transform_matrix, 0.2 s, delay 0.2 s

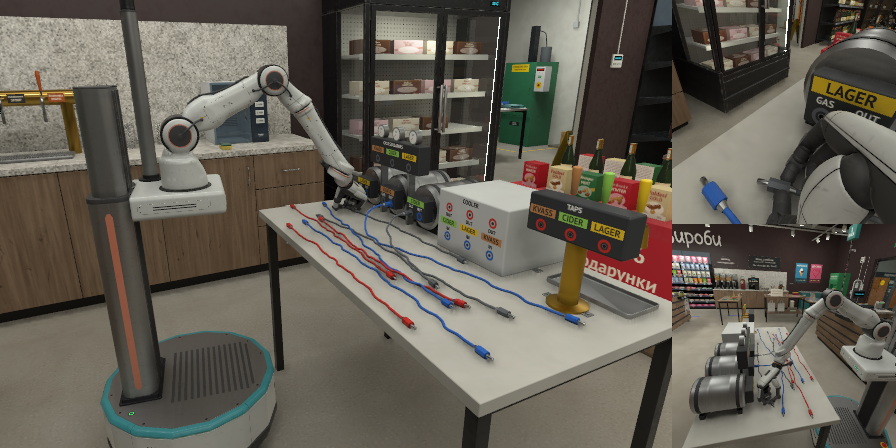R 688 218 797, -20 45 -87, 91 41 0, 0, tips 26 50 153, 26 80 155, 9 61 93, -14 58 83, -30 58 76. Base. Camera 120 -1594 1362, 27 91 -32, 96 -29 -1
matrix: -0.359 0.911 -0.201 0.688 0.795 0.411 0.446 0.218 0.489 0.001 -0.872 0.797; gripper: 0.000; thumb: 0.026 0.050 0.153; index: 0.026 0.080 0.155; middle: 0.009 0.061 0.093; ring: -0.014 0.058 0.083; little: -0.030 0.058 0.076
base: 0.000 0.000 0.000

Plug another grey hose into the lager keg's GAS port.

matrix: -0.224 0.968 -0.110 0.688 0.838 0.249 0.485 0.218 0.497 0.017 -0.867 0.838; thumb: 0.028 0.073 0.142; index: 0.030 0.059 0.142; middle: 0.009 0.063 0.089; ring: -0.014 0.060 0.079; little: -0.030 0.059 0.072
